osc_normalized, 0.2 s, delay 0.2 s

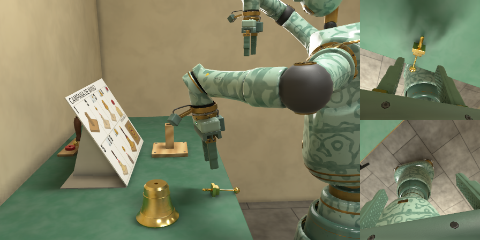R 384 -147 350, 0 0 -100, 0 -100 0, 110. L 361 399 99, -12 -6 -99, 55 -84 -1, 50. Base. Camera 98 1183 417, 40 -89 -24, -92 -40 -2

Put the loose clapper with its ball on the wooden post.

[0.000, 0.000, 0.000, 0.000, 0.000, 0.000, -1.00, -0.003, -0.003, -0.034, 0.000, 0.000, 0.000, 0.09, 0.000, 0.000, 0.000]
